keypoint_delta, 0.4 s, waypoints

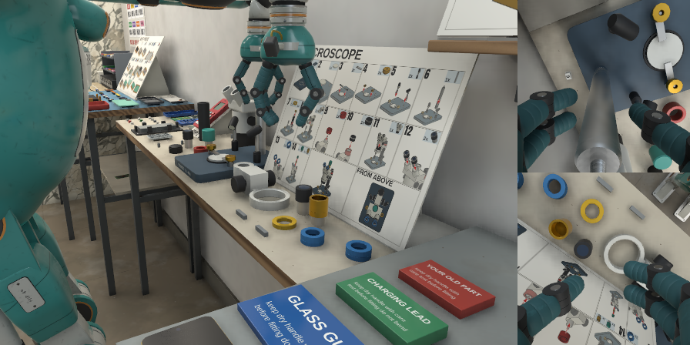R 47 132 705, 0 100 -1, -93 0 35, 34, tips 0 -26 145, 12 25 147, -12 25 147. L 1 143 1020, -1 100 0, -99 -1 -11, 45, tips 0 31 145, 12 -31 146, -12 -32 146. Base. Camera 305, 0 31 95, 100 0 0

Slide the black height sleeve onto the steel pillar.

R500500500504500498496500501t500500500i500500500m500501500 L500483500505500501496500500t500500500i500500500m500501500 B500500500
